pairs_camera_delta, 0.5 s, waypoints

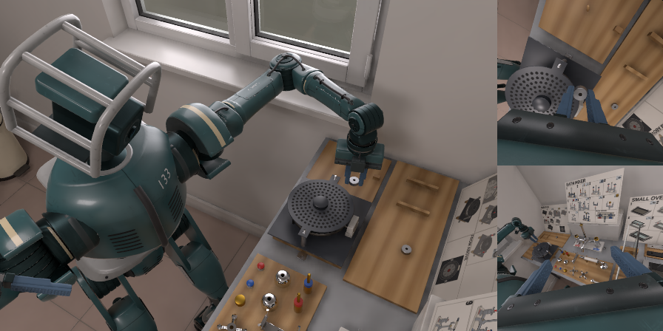R -257 221 546, 91 22 36, 5 80 -60, 110. L 275 36 1088, 6 67 74, 97 14 -21, 24. Base. Camera 994, -6 -67 -74

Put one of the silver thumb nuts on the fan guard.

R: position x=+0 y=+0 z=+0 | L: position x=-17 y=-13 z=+13 rotation rx=-1.5 ry=-14.2 rz=-15.2 grip=-23
